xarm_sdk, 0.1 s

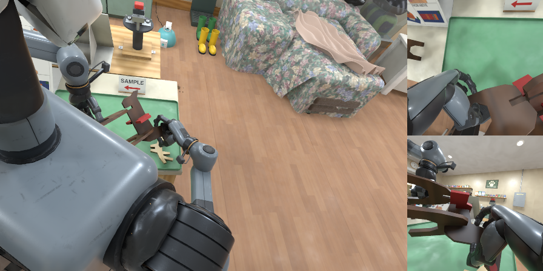R 488 82 106, -13 74 -66, 56 60 57, 20, tips 15 20 108, 26 73 108, 6 40 68, -13 38 63. L 348 225 161, -12 -72 -68, -2 -68 73, 6, tips 17 -28 107, 25 -63 109, 6 -37 71, -13 -35 65. Base. Camera -33 -210 872, 63 14 -77, 48 -84 24
right.set_servo_cartesian([487.9, 82.0, 105.6, 139.0, -29.8, 160.2])
right.set_gripper_position(179)
right.move_thumb(15.1, 19.6, 108.0)
right.move_index(26.4, 73.0, 108.3)
right.move_middle(5.6, 39.6, 68.4)
right.move_ring(-12.9, 37.6, 62.9)
left.set_servo_cartesian([348.2, 225.2, 160.7, 133.1, 3.9, -5.6])
left.set_gripper_position(52)
left.move_thumb(16.8, -27.9, 107.4)
left.move_index(25.4, -63.2, 108.9)
left.move_middle(5.6, -37.2, 71.1)
left.move_ring(-12.7, -35.3, 65.2)
base.move(0.0, 0.0, 0.0)

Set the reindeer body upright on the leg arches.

right.set_servo_cartesian([487.8, 81.8, 106.1, 138.9, -29.9, 160.3])
right.set_gripper_position(50)
right.move_thumb(19.0, 35.9, 103.1)
right.move_index(25.4, 57.3, 102.1)
right.move_middle(5.6, 39.6, 68.5)
right.move_ring(-13.2, 37.5, 63.0)
left.set_servo_cartesian([357.3, 223.0, 161.6, 132.6, 3.8, -5.5])
left.set_gripper_position(0)
left.move_thumb(19.3, -43.6, 100.9)
left.move_index(24.5, -47.5, 100.0)
left.move_middle(5.6, -37.9, 70.3)
left.move_ring(-12.9, -35.2, 65.2)
